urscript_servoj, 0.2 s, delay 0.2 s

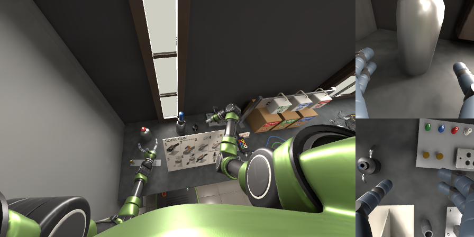R joints 28 13 85 39 -101 56, 563 -381 156, 34 -6 -94, 9 -99 10, 68, tips 0 -43 145, 12 42 146, -12 42 146. L joints -8 -14 67 138 -34 -49, 502 163 63, 96 18 -22, 18 -98 -1, 119, tips 0 69 146, 12 -68 147, -12 -67 147. Torso joints 841. Base. Camera 102 -13 974, 54 -9 -84, -17 -99 0
servoj([0.4826, 0.2249, 1.4787, 0.6778, -1.7669, 0.9699]) # right
rq_move(118) # right
set_thumb([0.000, -0.043, 0.145]) # right
set_index([0.012, 0.042, 0.146]) # right
set_middle([-0.012, 0.042, 0.146]) # right
servoj([-0.1402, -0.2467, 1.1702, 2.4059, -0.5867, -0.8577]) # left
rq_move(14) # left
set_thumb([0.000, 0.069, 0.146]) # left
set_index([0.012, -0.068, 0.147]) # left
set_middle([-0.012, -0.067, 0.147]) # left
set_torso([0.841])
set_base([0.000, 0.000, 0.0000])

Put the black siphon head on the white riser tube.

servoj([0.2522, 0.3646, 1.1622, 0.6421, -1.6991, 1.1996]) # right
rq_move(114) # right
set_thumb([0.000, -0.044, 0.145]) # right
set_index([0.012, 0.043, 0.146]) # right
set_middle([-0.012, 0.043, 0.146]) # right
servoj([-0.1383, -0.2361, 1.1541, 2.4084, -0.5886, -0.8593]) # left
rq_move(12) # left
set_index([0.012, -0.068, 0.146]) # left
set_middle([-0.012, -0.068, 0.147]) # left
set_base([0.000, 0.000, 0.0001])
